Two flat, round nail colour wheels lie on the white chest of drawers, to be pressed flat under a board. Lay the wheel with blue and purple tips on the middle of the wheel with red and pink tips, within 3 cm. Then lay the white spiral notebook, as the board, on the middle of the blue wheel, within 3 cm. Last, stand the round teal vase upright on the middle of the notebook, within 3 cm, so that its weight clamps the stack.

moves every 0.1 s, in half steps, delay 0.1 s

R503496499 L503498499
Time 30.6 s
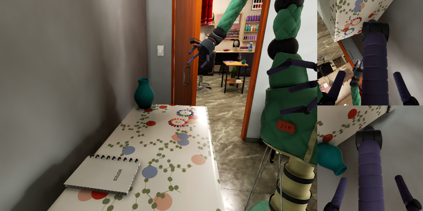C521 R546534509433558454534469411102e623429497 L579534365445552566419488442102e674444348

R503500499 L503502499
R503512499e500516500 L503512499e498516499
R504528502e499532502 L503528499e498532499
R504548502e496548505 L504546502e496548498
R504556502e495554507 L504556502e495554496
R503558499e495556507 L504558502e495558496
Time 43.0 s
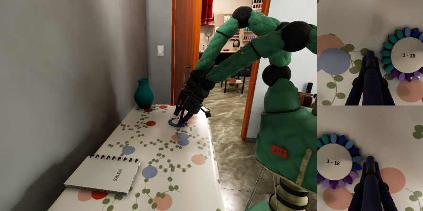C521 R524604495454588492442477578002e603478499 L527602458453588502460476588002e620500420

R461456424499498506500 L491440435501510498500
R449460401499498508500 L487452420501514498500
R441464387498498510500e451486476 L483460410501514498500
R437468381498498510500 L483472403500516500500
R434474377498496510500 L482480401500516500500
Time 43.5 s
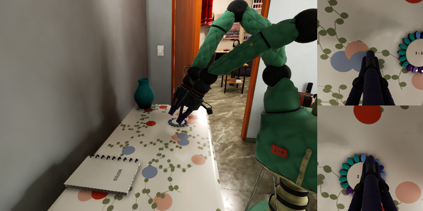C521 R514597477450586491442474577002e594473496 L524593443454589507467476592002e621493408

R436482376498496510500 L484486401500516500500
R435488373498496510500 L482492401502516501500
R435492373498498510500 L482494401501518503500
R435492373498498510500 L482494401502518505500
R435494373498496510500 L483496399500518504500
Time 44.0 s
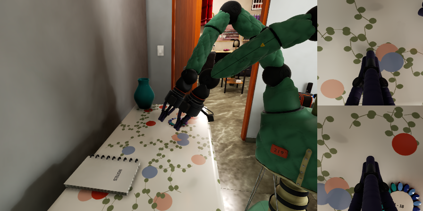C521 R501595453445583489442472576002e582476486 L520591423455588513479475595002e620492394

R435494373496496509500 L482496401501516507500
R435494373497496507500 L482496401501516507500
R435494373497498507500 L482496401503516508500
R435494373499498506500 L481494400502518510500
R437494374499496506500 L481496400502518510500
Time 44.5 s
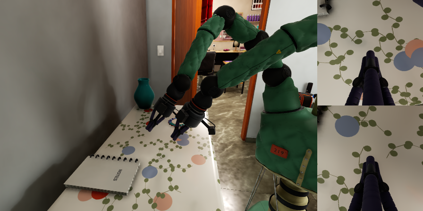C521 R487595428442580487442470576002e572483473 L516591404452586520491473596002e620493380

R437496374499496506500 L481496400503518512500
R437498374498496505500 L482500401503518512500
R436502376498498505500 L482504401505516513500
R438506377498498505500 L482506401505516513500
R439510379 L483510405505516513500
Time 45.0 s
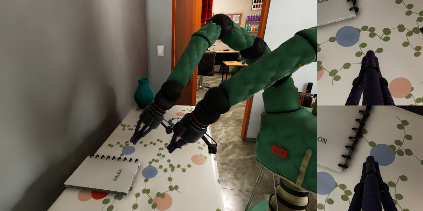C521 R474596403440578485441469575002e564493457 L512592384449581528504470595002e620499368

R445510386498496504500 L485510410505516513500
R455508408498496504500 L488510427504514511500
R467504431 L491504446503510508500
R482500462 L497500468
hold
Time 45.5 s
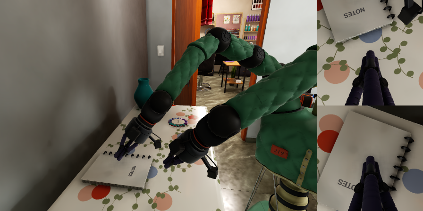C521 R465598385439577483440468574002e560505444 L509594370446577535514468594002e619506360

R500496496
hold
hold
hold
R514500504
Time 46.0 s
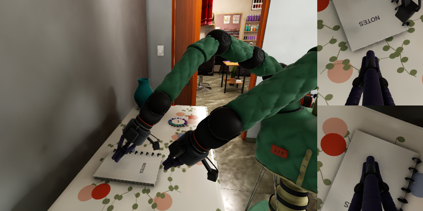C521 R465598384438577483440468574002e560506444 L509594369446577535514468594002e619507359

R526504509
R546508516
R558512521
R560512522
R557516520
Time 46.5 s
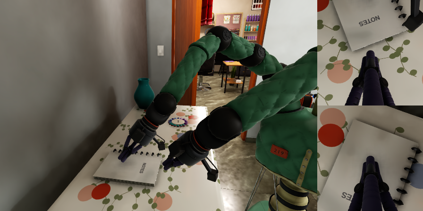C521 R472601387438577483440468574002e562501446 L509594370446577535515468594002e619507359

R541516516
R527518512
R516514509
R512510507
hold
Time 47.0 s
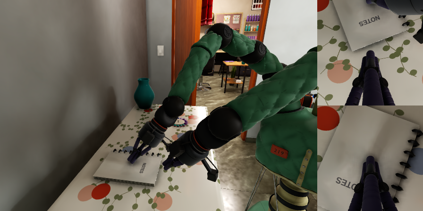C521 R477604390438577483440468574002e562500448 L509594369446577535514468594002e619507359

R507504503
hold
hold
R516504509 L499498502
R527504518 L496500505
R543504532 L490502509
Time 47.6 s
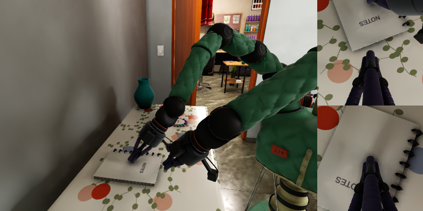C521 R478604390438576483441468574002e563499449 L508594370446577535514468594002e619507359

R555504544 L484502511
R563504550 L480502511
R566504553 L475506513499498502500
R568504554 L469508517
R568504554 L463510521
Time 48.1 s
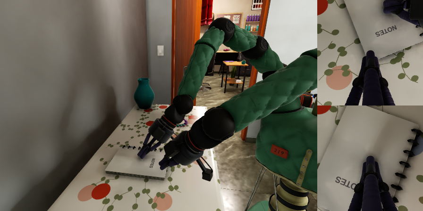C521 R488604399438576483441468574002e567493455 L504596372446577534514468594002e616511362

R565504550 L459512524
R561502546 L458510521
R547492536 L463510519
R533482525 L469508517
R518470514 L476504516
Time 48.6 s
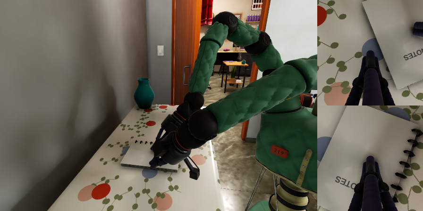C521 R498604407438577483440468574002e571488461 L496599376446577534514468594002e610520366

R508464506 L482502512
R506470501 L489500506
hold
R503490499
L504498502
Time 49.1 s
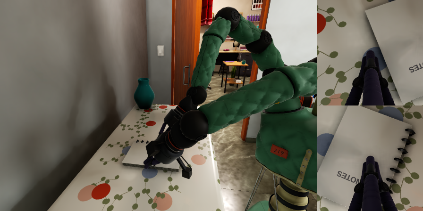C521 R500599409438577483440468574002e573484463 L492600378445577534514468594002e608524368

hold
hold
hold
R503496519 L503496499
R503496538 L502496496
R502498571 L498494495
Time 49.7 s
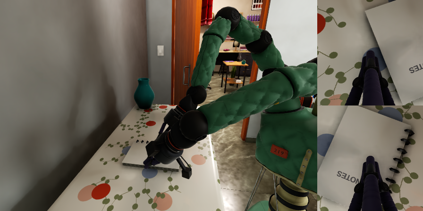C521 R500599411438577483440468574002e574484464 L492600378446577534514468594002e608524368

R501498592 L496494494500502500500
R501500603 L496496494
R502506599 L496502494
R503518573 L501516498
R503530543 L501528503
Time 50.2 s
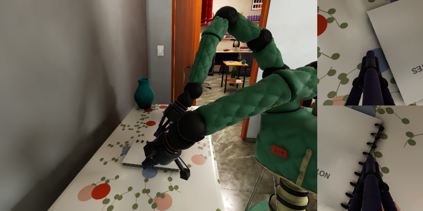C521 R499600429438577483440469574002e576483475 L491600377446577534515468594002e607527369

R501536513 L504536511
R501538494 L506538516
R501528483 L507526518
R499516478 L507516523
R500506476 L507506523
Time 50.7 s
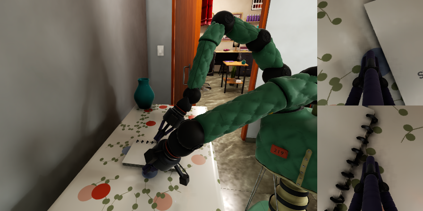C521 R499607429438577483440468574002e572487473 L491607380446577535515468594002e606530369

R500500476 L507500523
R500498480 L507496518
R500496485 L506494516
R501494492
R501488494 L505490509
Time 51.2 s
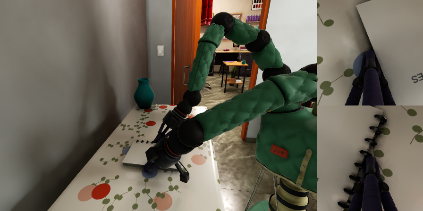C521 R498608426438577484441468574002e571488471 L492607382446577534514469594002e606528371

R502474495 L505476509
R502458495 L505460509
R502450495499498502500 L506452507
R502452495 L506456507
R502466495 L506470507
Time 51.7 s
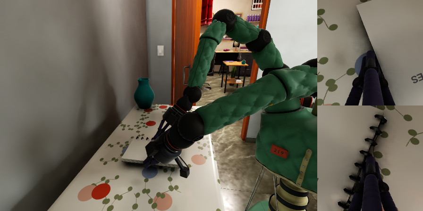C521 R499602426438577484441468574002e574485472 L492601382445577534514469594002e607524371

hold
hold
hold
hold
R505494504 L510498517
R510494517 L515498531
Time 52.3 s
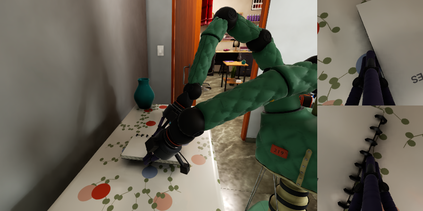C521 R499600426438577484441468574002e575483473 L492600382445577534514469594002e608523371

R520494539 L523498552
R528494560 L531498573
R536492581 L539498596
R543494597 L545498611
R547494606 L550498620e507448544
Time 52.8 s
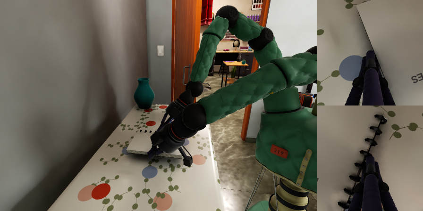C521 R503600438438577484441467574002e579481480 L496600395445577534514469594002e610515375

R549496611 L552498625
R549494613 L552498625
R549496611 L552498625
R549496611 L552500625
R549496611 L552498625
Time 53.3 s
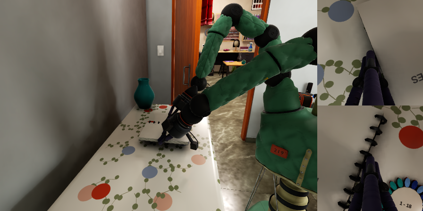C521 R512600461438577484441468574002e589477492 L505600418445577533514469594002e612505385

R549496611 L554500626
R549496611 L552498625
R549496611 L552498625
R549496611 L552498625
R546500603 L549502618
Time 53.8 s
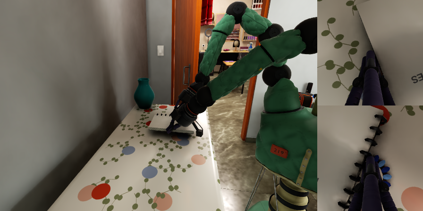C521 R521600484438577484441467574002e597474501 L514600441445577534514469594002e614500397

R543506591 L543508606
R535514570 L535514585
R525520548 L527520564
R517524527 L517522540
R511522509 L511522525
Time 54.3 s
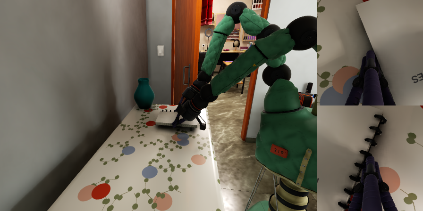C521 R527603499438577484441467574002e598474507 L520603456446577534514469594002e614499406

R507518499 L507516514
R504510495 L504510511
hold
hold
hold
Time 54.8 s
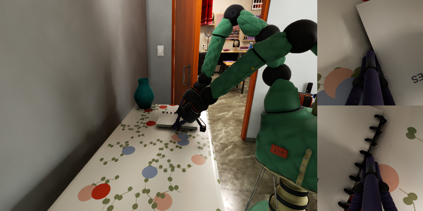C521 R527606500438577484441467574002e596476508 L521606457446577534514469594002e614501407

R503498497 L504498502
R505496502 L503496497
R505492513496500505500 L502494486
R504482526497502507500 L502492470
R498460534498508510500 L505484454
R488434536499512513510 L512476442
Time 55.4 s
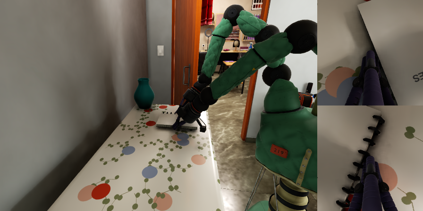C521 R528605502436575483441467574002e597476509 L520605454446577534515468594002e615501405

R475404537499520513507 L522464431500498500500
R463384539500526511538 L530456421500496500510
R450372544499530508500 L537452416500496500506
R442370547499534506540 L539450412500496500534
R431374553499534506540 L539448410
